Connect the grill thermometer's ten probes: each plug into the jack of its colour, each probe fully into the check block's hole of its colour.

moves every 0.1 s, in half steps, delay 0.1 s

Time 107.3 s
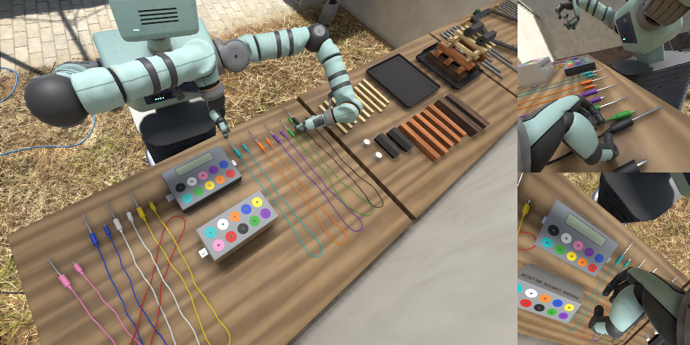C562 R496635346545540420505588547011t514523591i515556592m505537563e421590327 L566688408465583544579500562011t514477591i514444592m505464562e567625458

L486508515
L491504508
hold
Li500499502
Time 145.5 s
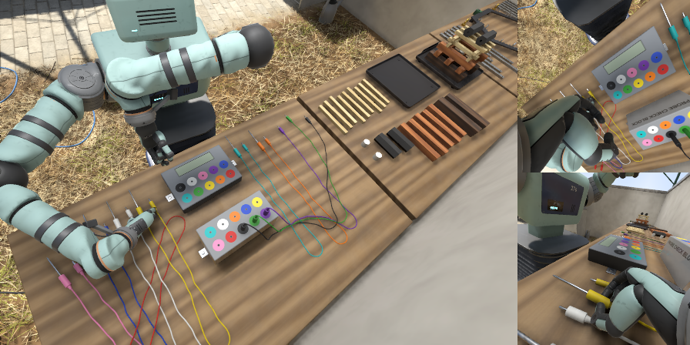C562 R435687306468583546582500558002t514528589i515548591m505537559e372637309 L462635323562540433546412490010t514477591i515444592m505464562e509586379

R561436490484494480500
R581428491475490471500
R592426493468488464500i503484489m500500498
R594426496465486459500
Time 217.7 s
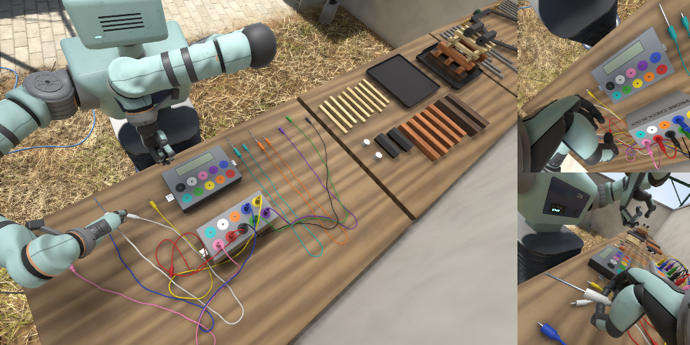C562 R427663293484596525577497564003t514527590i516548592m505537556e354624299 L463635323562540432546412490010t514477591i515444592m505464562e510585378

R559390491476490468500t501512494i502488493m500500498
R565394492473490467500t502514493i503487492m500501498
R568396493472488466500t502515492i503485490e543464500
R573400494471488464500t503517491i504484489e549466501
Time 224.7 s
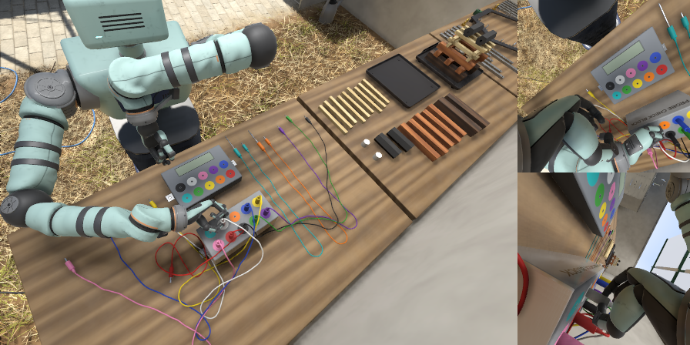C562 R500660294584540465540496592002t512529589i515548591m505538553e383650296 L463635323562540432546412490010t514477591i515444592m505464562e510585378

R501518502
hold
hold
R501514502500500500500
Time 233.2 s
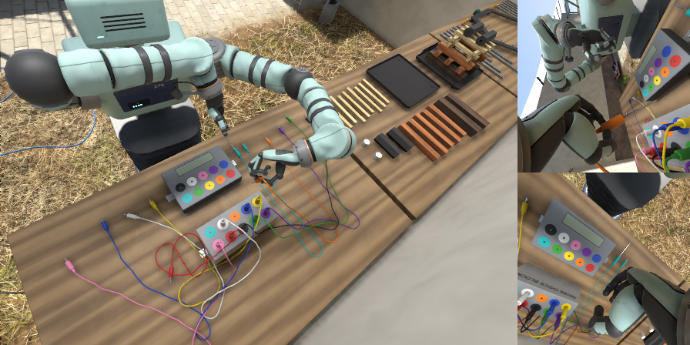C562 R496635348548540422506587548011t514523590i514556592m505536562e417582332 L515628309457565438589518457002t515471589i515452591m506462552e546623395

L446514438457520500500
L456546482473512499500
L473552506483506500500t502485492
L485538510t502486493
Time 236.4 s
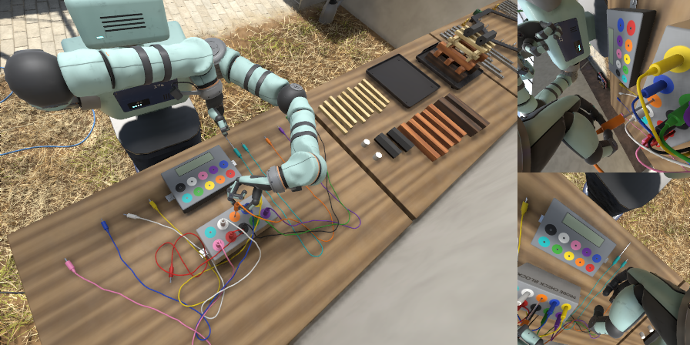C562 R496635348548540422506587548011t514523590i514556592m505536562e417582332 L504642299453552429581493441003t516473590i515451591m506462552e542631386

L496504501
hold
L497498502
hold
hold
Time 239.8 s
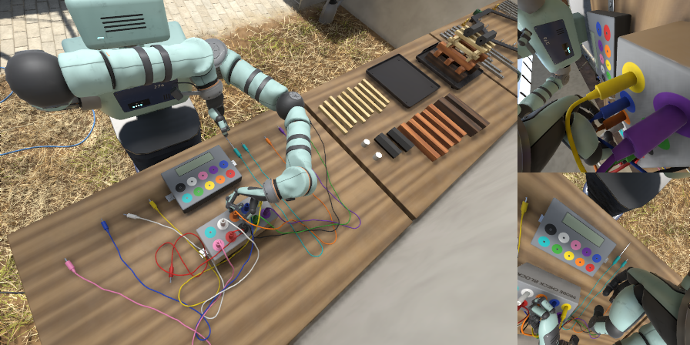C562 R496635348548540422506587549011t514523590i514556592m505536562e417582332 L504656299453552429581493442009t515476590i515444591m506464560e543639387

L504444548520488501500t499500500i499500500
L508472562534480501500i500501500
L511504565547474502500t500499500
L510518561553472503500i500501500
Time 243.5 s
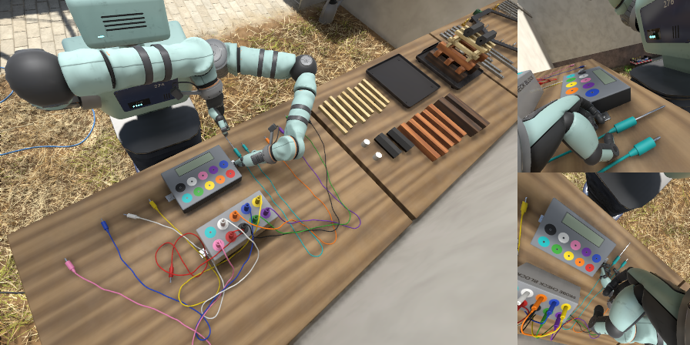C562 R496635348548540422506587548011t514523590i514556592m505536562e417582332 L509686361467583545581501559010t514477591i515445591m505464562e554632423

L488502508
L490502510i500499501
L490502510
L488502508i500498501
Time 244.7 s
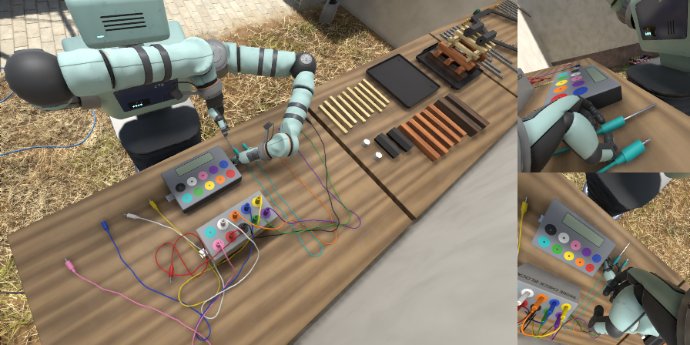C562 R496635348548540422506587548011t514523590i514556592m505536562e417582332 L506689366467583545581500559010t514477590i514445592m505463562e555632426

hold
hold
Li499498500
Lt500499500i500499500
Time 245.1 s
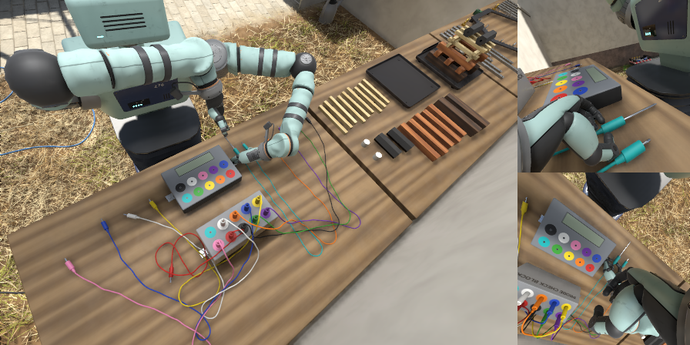C562 R496635348548540422506587548011t514523590i514556592m505536562e417582332 L506689366467583545581500559010t514477590i514445591m506463562e555632426

Lt500495500i500504500
Lm499500500
Li500504500
Lt500503500i501505500
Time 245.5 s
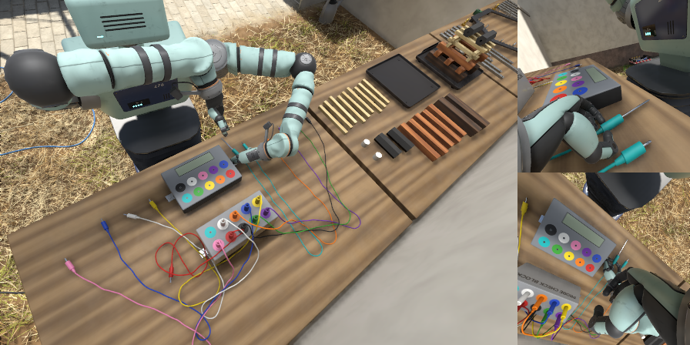C562 R496635348548540422506587548011t514523590i514556592m505536562e417582332 L506689366467583545581500559006t515473590i515447591m505464562e555632426

hold
Li501505500
Lt500496499i500503498
Lt501488495i501509494m500500498
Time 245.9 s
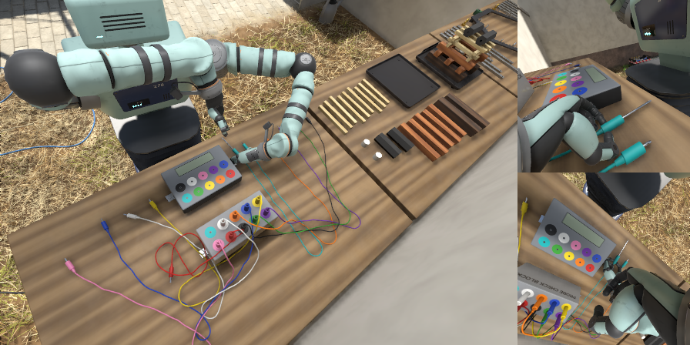C562 R496635348548540422506587548011t514523590i514556592m505536562e417582332 L506689366467583545581500559006t515476590i516451592m505464562e555632426

Lt502482491i503513490m500500497
hold
L499480496499500498500t502483492i503514492m500500497
L503454486496502501500t502484493
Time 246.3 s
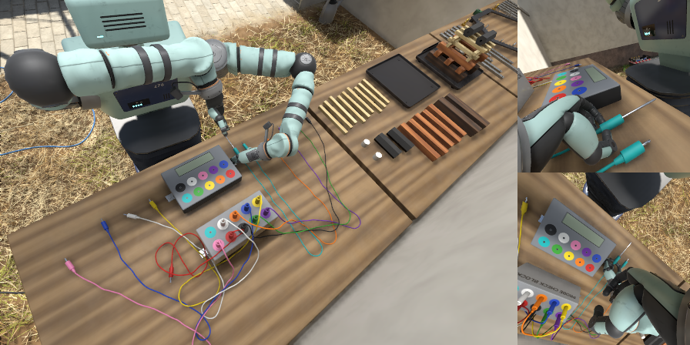C562 R496635348548540422506587548011t514523590i514556592m505536562e417582332 L506689366467583545581500559002t515472589i516452590m505463559e555632426

L504430466484508501500t502487495i503512494m500500497e498478487
L502414446470516501500t501492497i502509496e497480471
L498412433458524502500t501494498i501507497m500500497e495484457
L494414427452528504500t501492497i502509495e495492453
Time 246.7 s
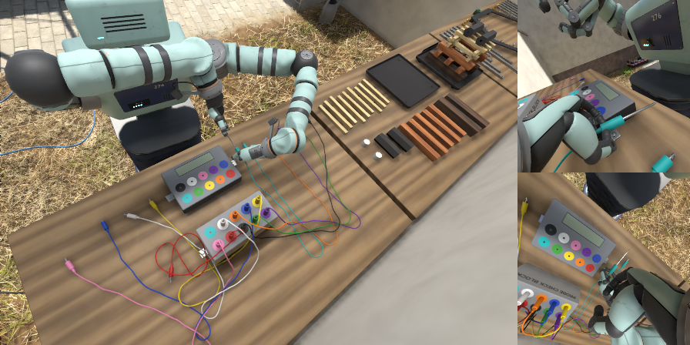C562 R496635348548540422506587548011t514523590i514556592m505536562e417582332 L507674356470590533586510550002t514472590i515451591m505463556e554628423

L494420427449528503500t502490495i502511493m501500498
L492428431449528503500t502488494i503513492m500499498
L490432432449528503500t502486493i503514491
L489438435449528503500t502485492i503515490
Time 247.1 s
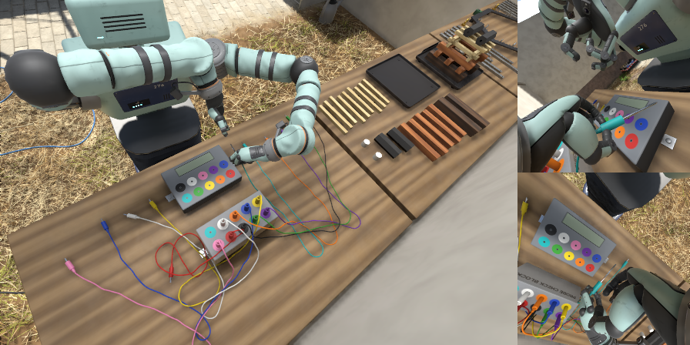C562 R496635348548540422506587548011t514523590i514556592m505536562e417582332 L506657339471596503594527522002t514472590i515451591m505463554e553626413

L488440436447528504500
L487442434447526504500
L487444434449526503500
L486446432448528502500
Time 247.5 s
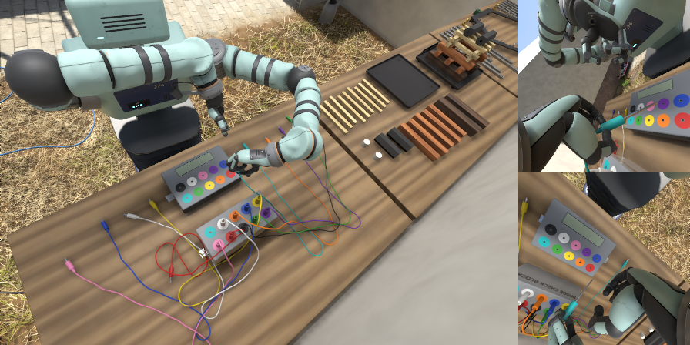C562 R496635348548540422506587548011t514523590i514556592m505536562e417582332 L504644323465590472594533489002t514472589i516452591m505462553e549626401

L483444429448528502500
L482446427449528503500
L479450423447528504500
L474452416447526504500
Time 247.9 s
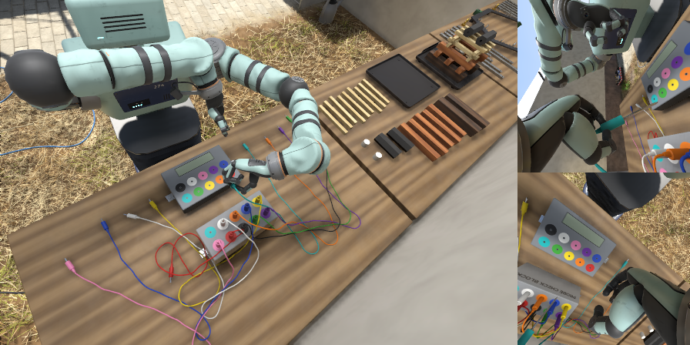C562 R496635348548540422506587548011t514523590i514556592m505536562e417582332 L500632306454573449587525457002t514472589i516452591m505462553e542625387

L463472414451526502500
L450498416452524501500
L451526446462518501500t502483491i503516490
L463548489476510500500
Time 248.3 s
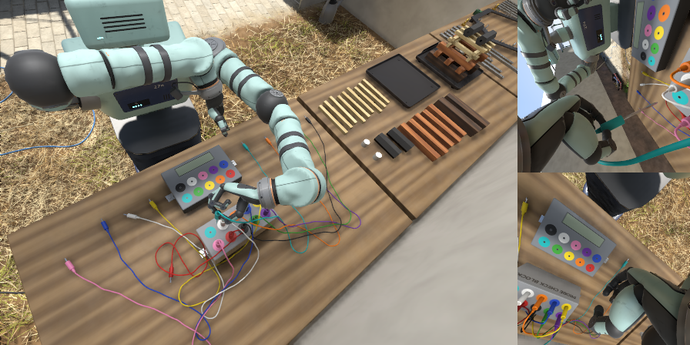C562 R496635347548540422506587549011t514523590i514556592m505536562e417582332 L491628287440550437575507434002t514472589i516451591m505462553e525622368

L478546510487504499500t502485493i503514492m500500499
L489534512493502500500t502487493i502513492
L493522507t502489495i502511494
L493514504t502492497i502508496
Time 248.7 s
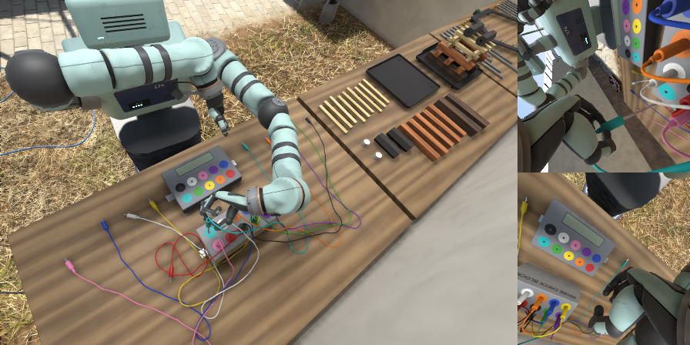C562 R496635348548540422506587548011t514523590i514556592m505536562e417582332 L487637287438544435573501431002t514471590i516451591m505462552e527630369

L495508503
L497506502
hold
L496500505
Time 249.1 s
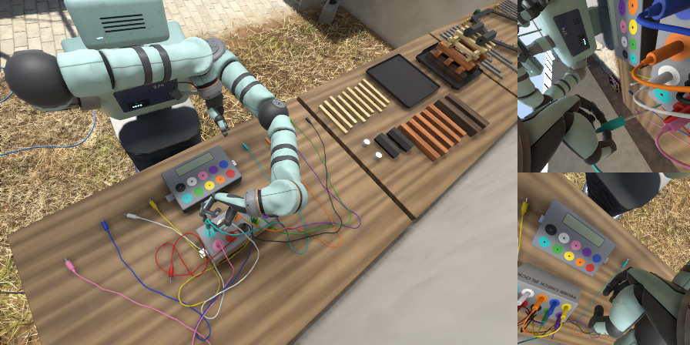C562 R496635348548540422506587548011t514523590i514556592m505536562e417582332 L487639287438544435573501431003t514472590i517451592m505462552e528632369

hold
hold
L495496506503500498500
L493494507508500497500
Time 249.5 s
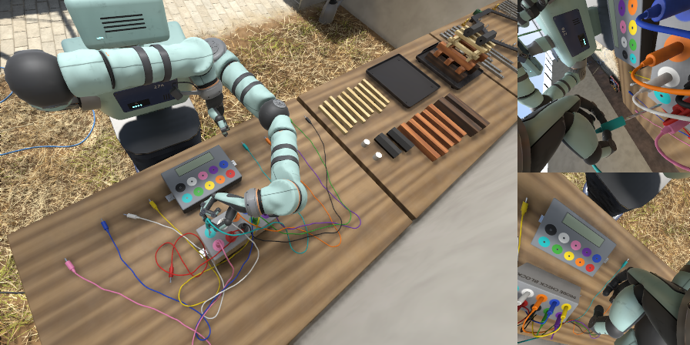C562 R496635348548540422506587548011t514523590i514556592m505536562e417582332 L487640287438544435573501431003t514472590i517451592m505462552e528632369

L488496503514500493500
L486502500518500490500
L490502500513500494500
hold
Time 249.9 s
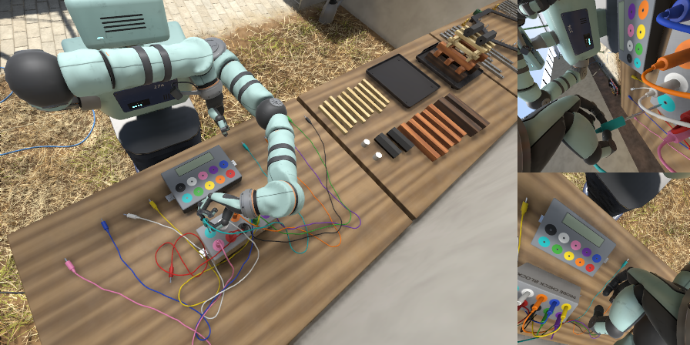C562 R496635348548540422506587548011t514523590i514556592m505536562e417582332 L485640288440554440573505432003t514472590i517451592m505462552e525629368

hold
hold
L495496503
hold
L495500503
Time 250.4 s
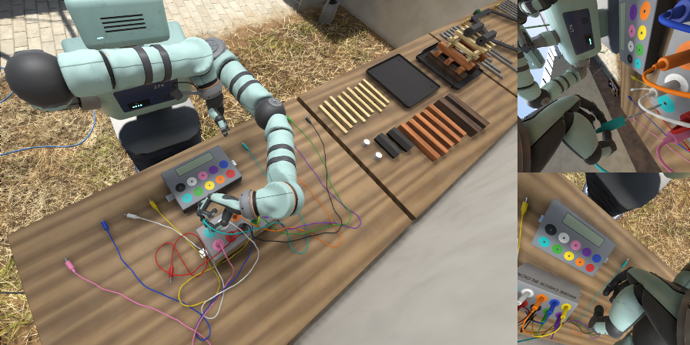C562 R496635348548540422506587548011t514523590i514556592m505536562e417582332 L485640287441555441573505432003t514472590i517451592m505462552e524629367

L497504502
L498506504
L498506504
L498506504
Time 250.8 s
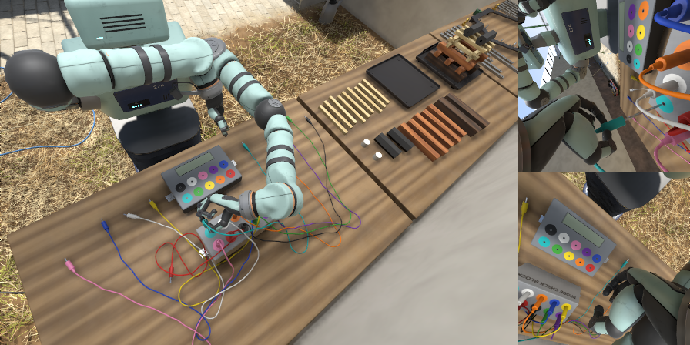C562 R496635348548540422506587548011t514523590i514556592m505536562e417582332 L485642287441555441573505432003t514472590i517451592m505462552e525629367

L495508503
hold
hold
L498498504
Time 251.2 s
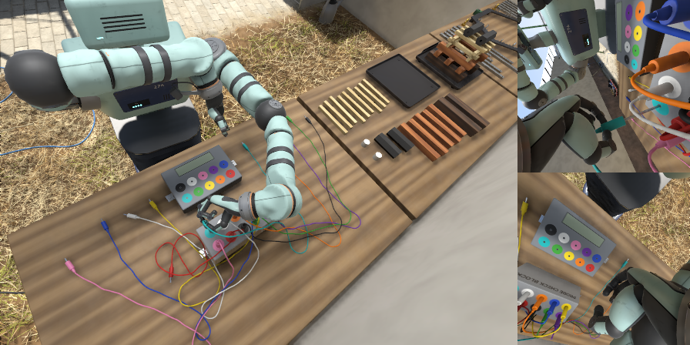C562 R496635348548540422506587548011t514523590i514556592m505536562e417582332 L485643287441554441573505432003t514472590i517451592m505462552e525631367

hold
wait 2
L499502503499500498500t503489495i501511494
L506510501495500496500t503488494
L507518500i499511493
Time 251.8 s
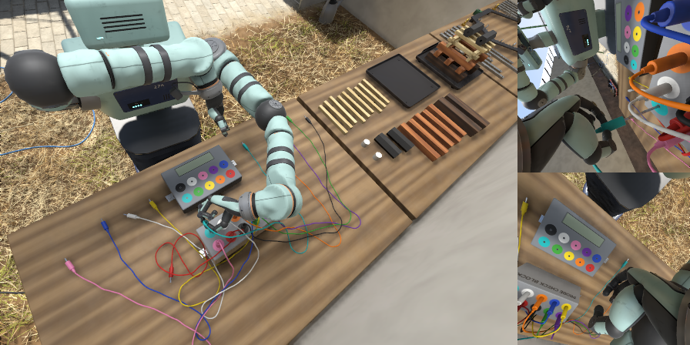C562 R496635348548540422506587548011t514523590i514556592m505536562e417582332 L485644287441555441573505432003t514472590i519451592m505462552e525631367

L506520501498500497500t501485492i495514489
L501516502t501483490i495517487
L499512503t502482490i498519485
L498508504i502518487
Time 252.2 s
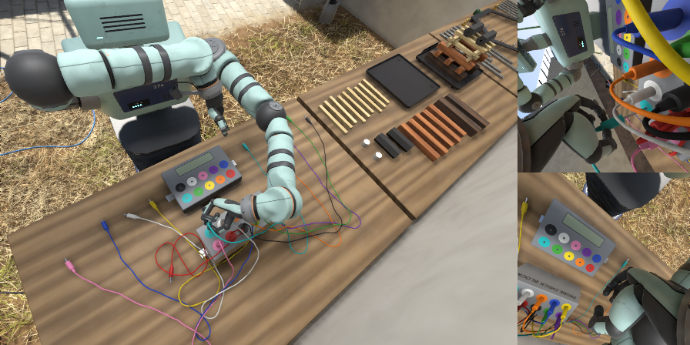C562 R496635348548540422506587548011t514523590i514556592m505536562e417582332 L487648287442554440573502431002t515470589i518451592m505462552e526633368

L495506503t503488495i502514492
L495508503t504489496i503513493
L495508503t504487494i503515491
L497516502501498497500t505484492i504517488
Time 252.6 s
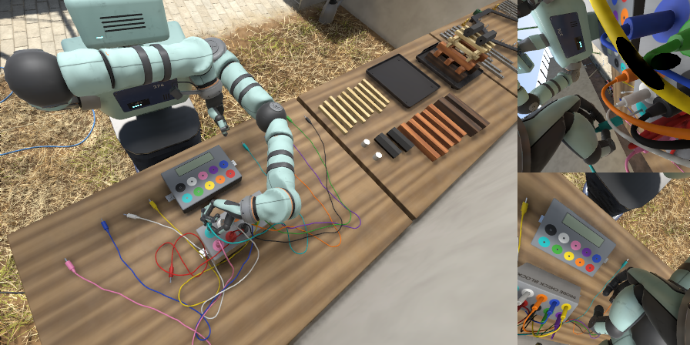C562 R496634348548540422506587548011t514523590i514556592m505536562e417582332 L487650287442554439573501431001t514471589i515451592m505462552e526634368

L497524502t505482490i505519486
L497530502t505480488i505521484
L497538502t505478486i505522483
L497538499501500497500i505521484
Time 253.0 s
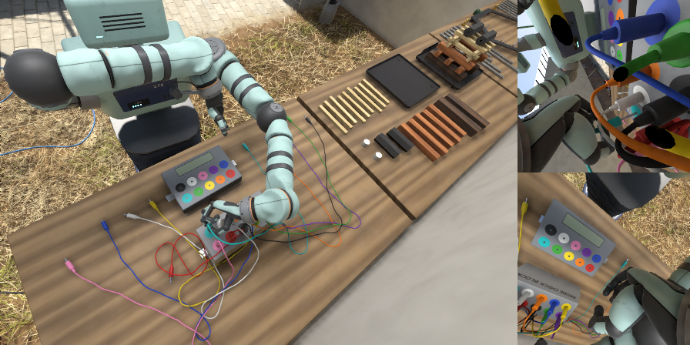C562 R495634348548540422506587548011t514523590i514556592m505536562e417582332 L487654287443555439573501432001t512471589i515452591m505462552e527635368

L497530499501502497500
L496524501t506478487
L496522501501500497500
L496520501
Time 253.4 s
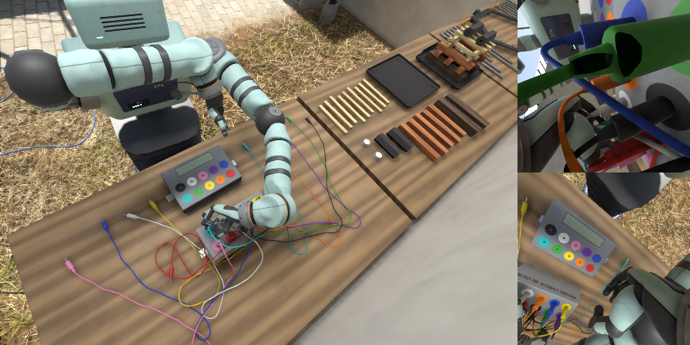C562 R496635348548540422506587548011t514523590i514556592m505536562e417582332 L487659287443556440573500431001t512470588i515452591m505462552e526638368

L496516501501500497500
L496512501
hold
hold
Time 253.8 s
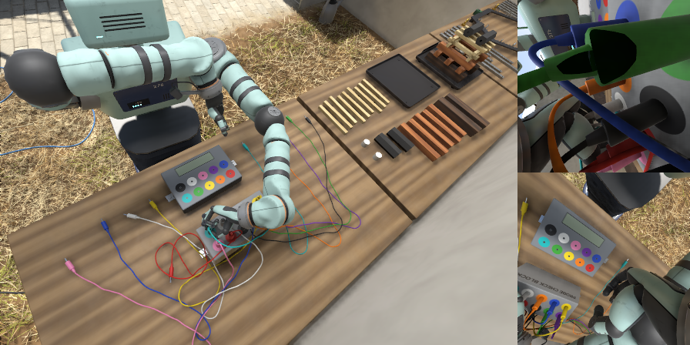C562 R496635348548540422506587548011t514523590i514556592m505536562e417582332 L487661287444557440572500431001t512470588i515452591m505462552e526638368

L496504501502500496500t506480488i505520486m500500501
R497496495 L496496501502500492500t504489496i502510494m500501504
R486494473504490495500 Lt503502501i500498499m500501507
R476494446507478488500 L496494501499500498500t501506502i499493500
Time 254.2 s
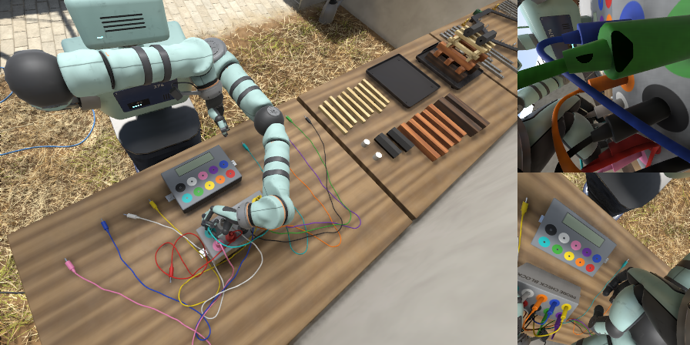C562 R496635347548540422506587548011t514523590i514556592m505536562e417582332 L487660287445560442572499431001t513471589i515451591m505463553e525637367

R465494420511466480500 L494478499t501507502i499493500m500500505
R458494405516454474500 L495456503t501506501i499494500m500500504
R456496404518448473500 L504440524506496498500i500498501m500500505
R462498408517446472500 L518436551516490499500t500501500m500500503
